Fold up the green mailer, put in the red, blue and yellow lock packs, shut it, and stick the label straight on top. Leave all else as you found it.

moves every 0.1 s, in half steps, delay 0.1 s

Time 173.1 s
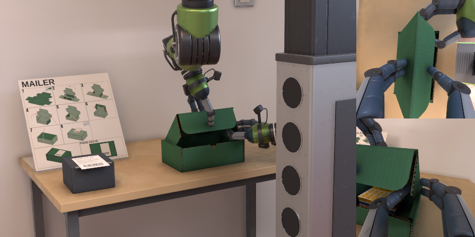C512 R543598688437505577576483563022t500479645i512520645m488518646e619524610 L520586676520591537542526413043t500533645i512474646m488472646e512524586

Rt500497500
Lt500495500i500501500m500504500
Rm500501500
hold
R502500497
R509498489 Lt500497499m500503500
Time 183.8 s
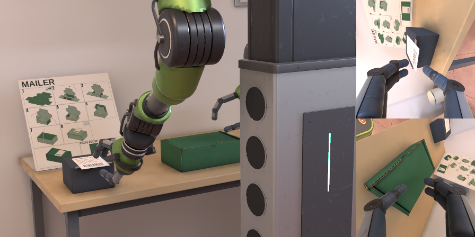C512 R533591686429569491430429504036t500473645i512525646m488526646e585523611 L451599604440535572514593467029t500523645i512478646m488478647e507515503

R479490555535450459500
R479488555535450459500
R480490551533454462500
R484490536525466472500
hold
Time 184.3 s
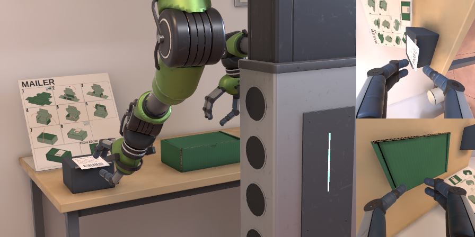C512 R529590697455589489419454463036t500473645i512525646m488526646e577520619 L451600604440535572514593467029t500523645i512478646m488478647e507515503

R498496506
hold
hold
L489508520502498501500
L478516537
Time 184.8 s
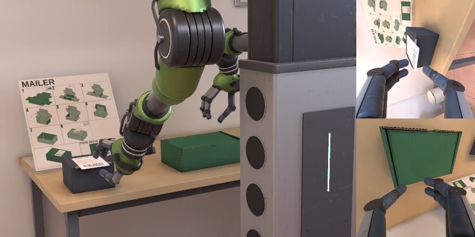C512 R528589700462592491420463454036t500473645i512525646m488526646e575519621 L451599604440535572514593467029t500523645i512478646m488478647e507515503

L470520547
L469518542500498500500
L477512528
hold
hold
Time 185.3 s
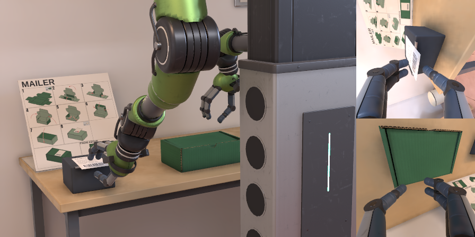C512 R528589700462592491420463454036t500473645i512525646m488526646e575519621 L446603611439534572514593468029t500523645i512478646m488478647e505519511

hold
hold
hold
Lt500495500i500505500m500506500
hold
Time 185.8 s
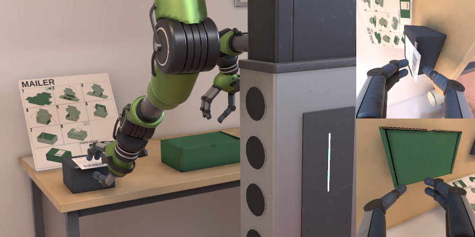C512 R528589699462592491420463454036t500473645i512525646m488526646e576519620 L445603612439534571515593467028t500523646i512478646m488478647e505519512

Lt500495500m500506500
Lt500495500i500505500m500506500
Lt500495500i500505500m500506500
Lt500495500i500505500m500506500
Lt500495500i500505500m500506499
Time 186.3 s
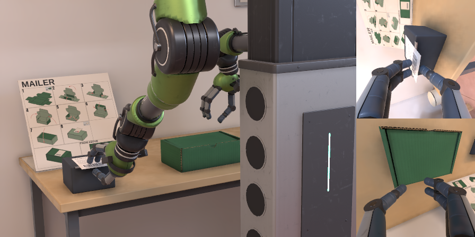C512 R528589700462592491420463454036t500473645i512525646m488526646e576519620 L445603612439534571515593467012t500515646i512485647m488487647e505519512

Lt500495500i500505500m500506499
Lt500495500i500505500m500506500
Lt500495500i500505500m500505500
Lt500495500i500505500
Lt500499500i500503500m500501500
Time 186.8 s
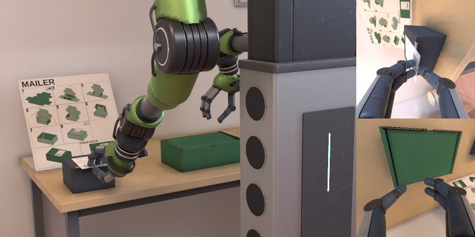C512 R528589700462592491420463454036t500473645i512525646m488526646e576519621 L445603612439534571515593467000t500509646i512491647m488494647e505519512

Lt500494497i500504498m500505498
Lt500488493i500509495m500510495
Lt500484491i500512494m500513493
hold
Lm500514494
Lt500486493i500512495
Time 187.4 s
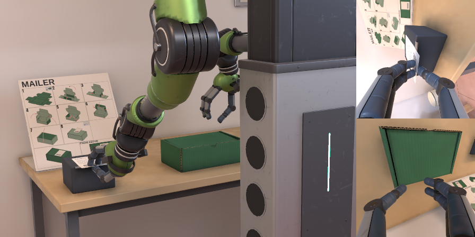C512 R528589700462592491420463454036t500473645i512525646m488526646e575519621 L445603612439534571514593468000t500507645i512492646m488494646e505519512

hold
hold
hold
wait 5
L503488497
L504466495
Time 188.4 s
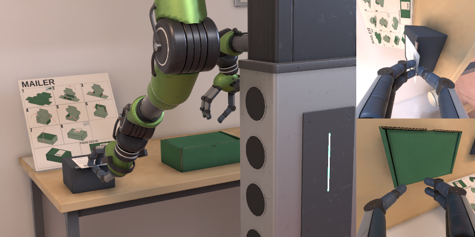C512 R528589700462592491420463454036t500473645i512525646m488526646e576519621 L445603612439534571514594468000t500507645i512493646m488494647e505519512

L505444494
L506430489
L506424489
L505424491
L522436508
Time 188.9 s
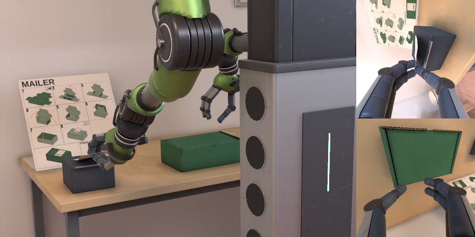C512 R528589699462592491420463454036t500473645i512525646m488526646e576519620 L446593611439535571515593467000t500506644i512493646m488495647e507517507

R500500500 L551458536
L582480563
L606492585500498500500
L620496596
L631498602500498500500
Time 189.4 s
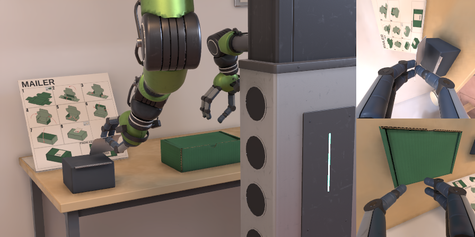C512 R528589700462592491420463454036t500473645i512525646m488526646e575519621 L456585619439535571515593467000t500506644i512493646m488495647e496517505

L634498605500498500500
L636496606500498500500
L635496606
L636496606501498498500
L636498606
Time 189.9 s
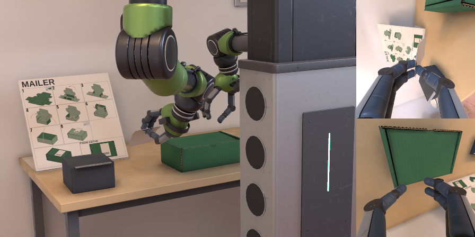C512 R528589700462592491420463454036t500473645i512525646m488526646e575519621 L482585640437534570515593468000t500506644i512493646m488495647e487524529

L636498606500498497500t500487494m500514493
L634498605498498499500
L634496605498498499500
L631498602
L620508591498498499500
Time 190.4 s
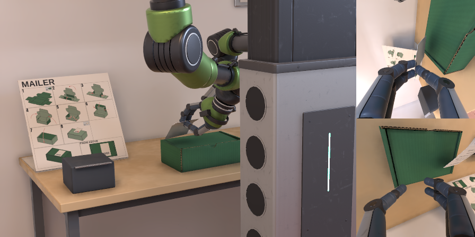C512 R528589700462592491420463454036t500473645i512525646m488526646e576519620 L509585662436534569516594468000t500506644i512493646m488495647e501523558

L601522573
L567538541
L537548512
L516554493
L508550486
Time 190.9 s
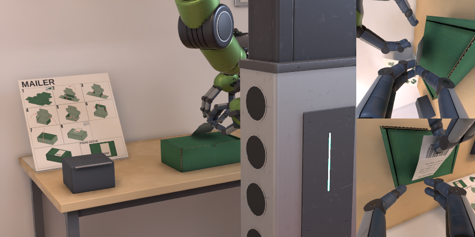C512 R529590700462592491420463454036t500473645i512525646m488526646e576519620 L527590675435534568516594468000t500506644i512493646m488495647e518513580

L504536488
hold
hold
hold
hold
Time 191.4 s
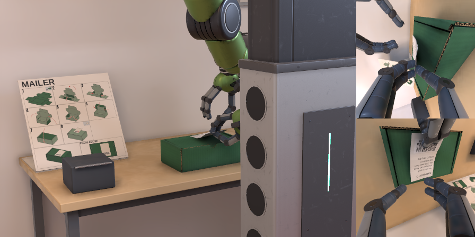C512 R528589700462592491420463454036t500473645i512525646m488526646e576519620 L529597674435535568516593468000t500506644i512493646m488495647e522509585

hold
Lt500488494i500512494
hold
L495498496
hold
hold
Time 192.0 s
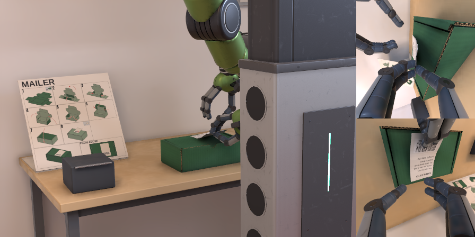C512 R528589700462592491420463454036t500473645i512525646m488526646e576519620 L528597674435535568516593468000t500506644i512494646m488495647e522509585

hold
hold
hold
R484504487503512484500
R469512475503524467500
R455518467506532454500
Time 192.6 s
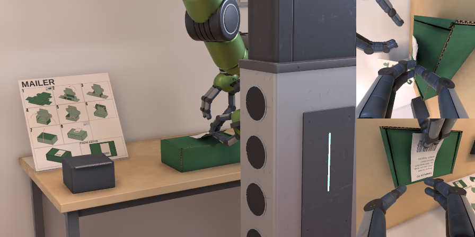C512 R528590699463593492419464455036t500473645i512525646m488526646e575519620 L528597674435535568516593468000t500506644i512494646m488495647e522510584

R451520466508534448500
R455526469509532453500
R464530474507526462500 Lt500488495m500515492
R479534481504516475500
R492534488503508487500
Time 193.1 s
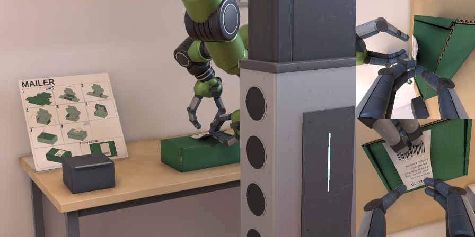C512 R520595694493600502404493473036t500473645i512525646m488526646e562514625 L528597674435535568516593468000t500506644i512494646m488495647e522510585

R498532493
R499528494
R501520496
hold
hold
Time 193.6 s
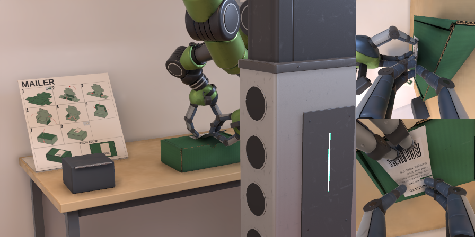C512 R519600693499600503403500477035t500473645i512525646m488526646e557510628 L528597674435535568516593468000t500507645i512494646m488495646e522509585

hold
Rt500503500i500498500m500498500
Rt500506499i500495499m500495499
Rt500508498i500494499m500494499
Ri500495499
Rt500506499m500497500 Lt500494497i500506497m500508496
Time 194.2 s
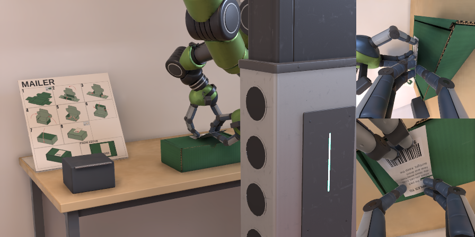C512 R519600693499600503403500477032t500473644i512522645m488523645e556510629 L528597674435535568516593468000t500507645i512494646m488495646e522509585

Rt500503501i500500501m500500501 L500496497t500499500i500499500m500501500
Rt500501501i500502501m500501501 L500494497t500502500i500498500m500499500
Rt500500501i500503501m500502501 L500492497t500503500i500497500m500497500
Rt500499501m500503501 L498490499t500504500i500496500m500496500
Rt500498501i500504501 L498490499t500508500i500492501m500490500
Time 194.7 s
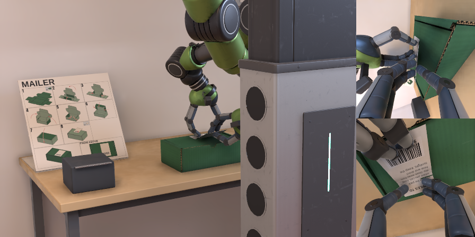C512 R519600693499600503403500477026t500477644i512521645m488521645e556510629 L528596674435535568516593468000t500509646i512492646m488494647e521510584

Lt500509499i500492500m500490500
Rt500497501m500504501 L500496497t500509499i500494500
Ri500504501 L499498494t500506499
L502500491
L503500490
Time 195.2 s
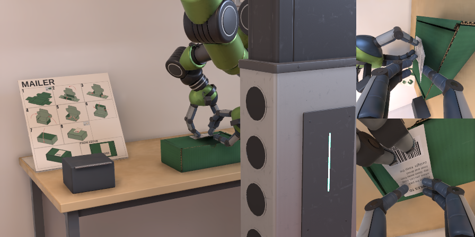C512 R519600693499600503403500477027t500477644i512521645m488521645e556510629 L528595674435535568516593468021t500522645i512484646m488483647e520511583

Rt500497502 L504502488t500499500
L506502487t500497500
L505502484t500496500
Ri500504501 L505502484t500495499
L507504482t500495499
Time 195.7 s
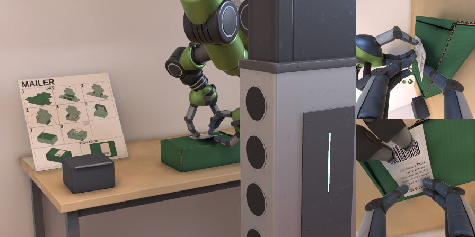C512 R519600693499600503403500477028t500477644i512522645m488522645e556510629 L529596673435534568516593468022t500523646i512483646m488483647e521511582

L508502481t500495498
L508502481t500495498
Rt500497501 L508500483
hold
Lt500495498
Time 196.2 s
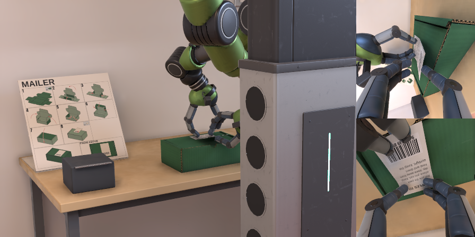C512 R519600693499600503403500477030t500476644i512523645m488523645e557510628 L529596671435534568516593468020t500520646i512483646m488483647e520512581

hold
hold
hold
L506498489
L507498488
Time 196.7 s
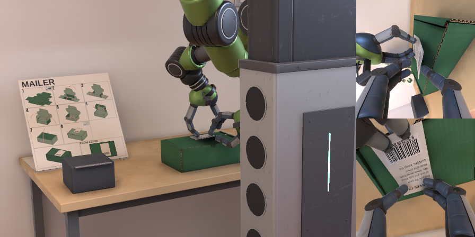C512 R519600692499600503403500477030t500476644i512523645m488523645e557510628 L529596670435534568516593468018t500518645i512483646m488483647e520512581

L510500485
L511500480t500498499
L509498482t500502501
L509498482
L511496480
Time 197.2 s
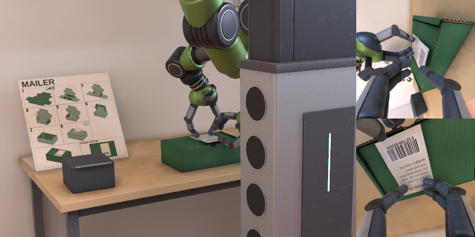C512 R519600693499600503403499477030t500476644i512523645m488523645e556510629 L531596668435535568516593468016t500516644i512483646m488483647e520513578

L512494479
L508496481
hold
hold
hold
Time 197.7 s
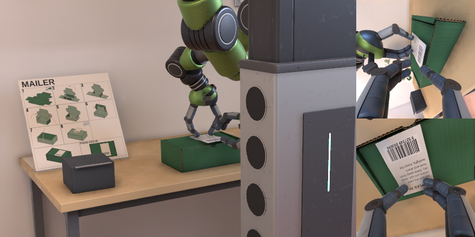C512 R519600693499600503403499477030t500476644i512523645m488523645e556510629 L533596664435535568516593468017t500518645i512483646m488483647e519515575

L500498500
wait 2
L478486470
L453472440498500499500
R501502496 L420464418493504492500
R499490492500498500500 L397462417486508486500
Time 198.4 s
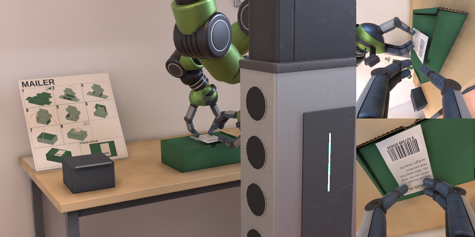C512 R519600693499600503403499477030t500476644i512524645m488523645e556510629 L529593659436536568517593467017t500518645i512483646m488483647e515518570

R505482481502492501500 L377466427478512477500
R512474469503484503500 L366468437471516472500
R522482456507480503500m500501500 L361472443468518469500
R528500448509476505500t500499500 L362472446468520467500
R524518458507482503500 L363474447468520467500
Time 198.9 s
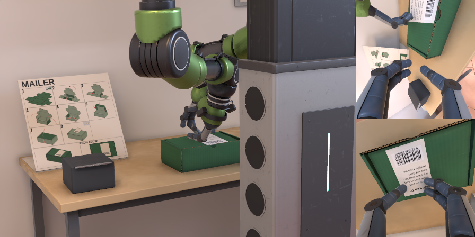C512 R521597688497600505405499469034t500474645i512525646m488525646e562515622 L505588646450558565528581449017t500518645i512483646m488483647e493525544

R514530476504488501500 L365476451468518467500
R505528491 L399482463474514474500
R501518498 L439490480
R500502500i500501501
R501490498
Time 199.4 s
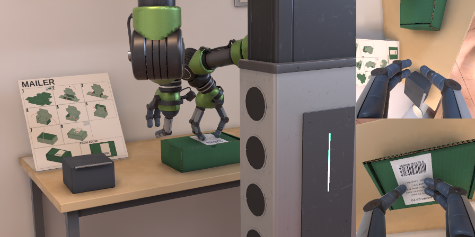C512 R523600684496600507407500463035t500473645i512525646m488525646e567519615 L484584637470576557536564433017t500518645i512483646m488483647e492524532

R508480486503500502500t500500501
R518472468505500504500i500502501
R526482452507500503500i500501500
R528500446509500505500i500500499
R522520456i500499500
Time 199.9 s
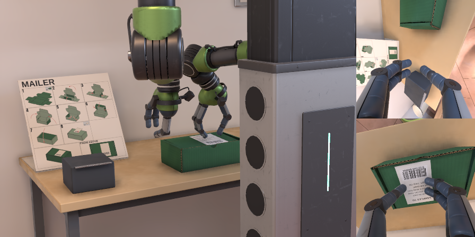C512 R525597680495599510407499463036t500472646i512527647m488525646e572521610 L484585638470577557536564432017t500518645i512483646m488483647e492524532

R514530476 L501500498
R506528492
R501516498
R501502498
R503488500
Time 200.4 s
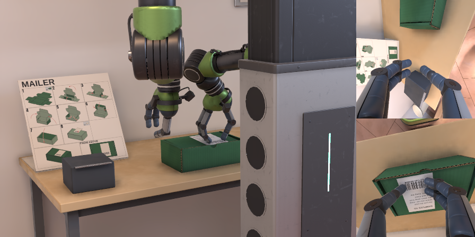C512 R527601676494599512407499463036t500472646i512525646m488525646e576522606 L484584637470577557536564432017t500518645i512483646m488483647e492524532

R517454504501502506500t500501500i500501501
R535418510501506511500i500501500
R573410520502512522500
R610428526502518532500
R639450534503522538500
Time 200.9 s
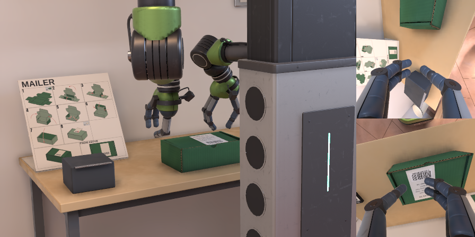C512 R534590678487598513406492466036t500473646i512526647m488525646e581524602 L484585638470577557536564432017t500518645i512483646m488483647e492524532

R650462540505524542500
R653466543506526543500
R648470542506526543500
R614476530505520532500
R567484515503512518500
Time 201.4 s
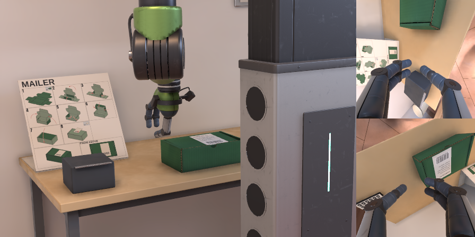C512 R562582687461590519408464481036t500473646i512526647m488525646e591525590 L484585638470577557536564432017t500518645i512483646m488483647e492524532

R527492504
hold
hold
hold
hold
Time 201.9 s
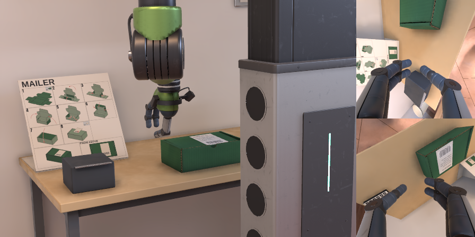C512 R568581688457588521410460484036t500473646i512526647m488525646e591525588 L484585638470577557536564432017t500518645i512483646m488483647e492524532

hold
L501500498
hold
L501500498
hold
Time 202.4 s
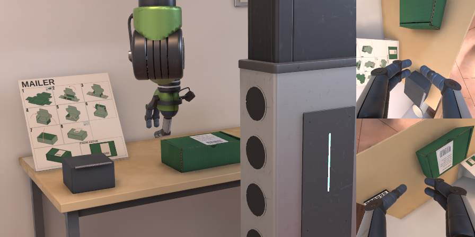C512 R568581688457588521410460484036t500473646i512526647m488525646e592525588 L484585638470577557536564432017t500518645i512483646m488483647e492524532

R500498497
hold
hold
hold
hold
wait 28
done
